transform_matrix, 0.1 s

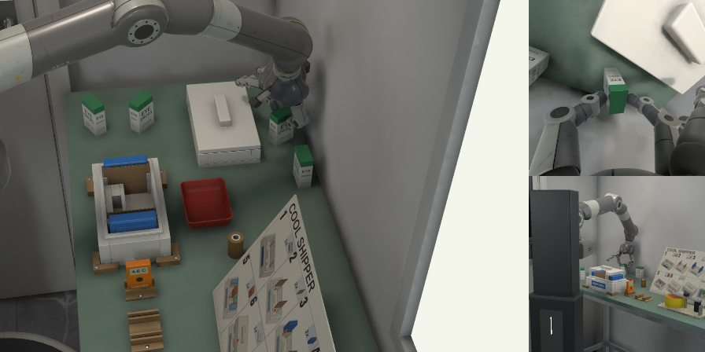R 820 -117 82, 22 23 -95, 2 97 24, 32, tips 0 -29 176, 30 125 157, 0 26 178, -30 121 160. Base. Camera -331 -1225 1394, 51 51 -69, 74 -67 4
matrix: -0.976 0.024 0.219 0.820 0.074 0.971 0.225 -0.117 -0.207 0.236 -0.949 0.082; gripper: 0.032; thumb: 0.000 -0.029 0.176; index: 0.030 0.125 0.157; middle: 0.000 0.026 0.178; ring: -0.030 0.121 0.160
base: 0.000 0.000 0.000

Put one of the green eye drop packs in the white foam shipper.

matrix: -0.976 0.024 0.219 0.820 0.074 0.971 0.226 -0.117 -0.207 0.236 -0.949 0.082; gripper: 0.023; thumb: 0.000 -0.025 0.176; index: 0.030 0.125 0.156; middle: 0.000 0.021 0.178; ring: -0.030 0.125 0.156
